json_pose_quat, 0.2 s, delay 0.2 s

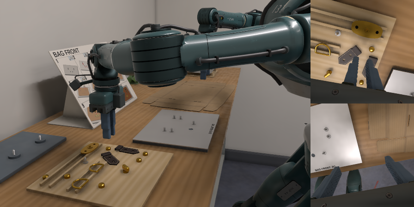R 331 -270 166, 0 0 -100, 0 -100 0, 92. L 529 161 71, 0 0 -100, -1 -100 0, 16. Base. Camera 186 831 371, 29 -92 -28, -95 -30 -1
{"right": {"position": [0.331, -0.270, 0.166], "rotation": [0.002, -1.000, 0.000, -0.002], "gripper": 0.092}, "left": {"position": [0.529, 0.161, 0.071], "rotation": [0.002, -1.000, 0.003, -0.001], "gripper": 0.016}, "base": [0.000, 0.000, 0.000]}

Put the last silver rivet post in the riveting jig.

{"left": {"position": [0.569, 0.225, 0.063]}}
